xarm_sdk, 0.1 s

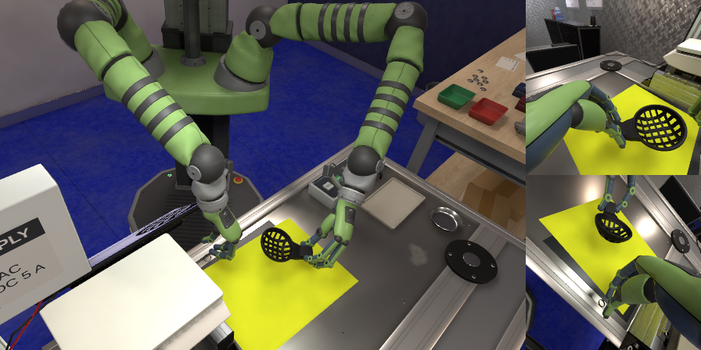R 642 137 859, -15 -37 -92, 50 77 -39, 16, tips 15 26 146, 23 56 143, 6 57 144. L 649 374 865, 11 -55 -83, -98 -21 1, 29, tips 15 -18 147, 23 -60 144, 7 -63 145. Camera 1203 211 1625, -73 4 -68, -2 100 8
right.set_servo_cartesian([642.2, 136.9, 858.7, -156.9, 4.2, 148.8])
right.set_gripper_position(115)
right.move_thumb(14.8, 25.8, 146.4)
right.move_index(22.9, 56.5, 143.4)
right.move_middle(5.8, 57.0, 144.1)
left.set_servo_cartesian([649.5, 373.5, 864.6, 179.6, -34.1, -77.6])
left.set_gripper_position(207)
left.move_thumb(15.4, -18.0, 146.7)
left.move_index(22.7, -60.2, 144.5)
left.move_middle(6.6, -63.5, 144.9)

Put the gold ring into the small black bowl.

right.set_servo_cartesian([641.5, 133.7, 832.8, -155.6, 1.5, 139.3])
right.set_gripper_position(114)
right.move_thumb(14.4, 26.0, 146.4)
right.move_index(22.8, 56.5, 143.4)
right.move_middle(5.7, 57.5, 144.1)
left.set_servo_cartesian([649.5, 373.4, 864.5, 179.6, -34.2, -77.6])
left.set_gripper_position(99)
left.move_thumb(16.4, -29.1, 147.2)
left.move_index(22.3, -52.1, 141.8)
left.move_middle(6.5, -57.9, 143.0)
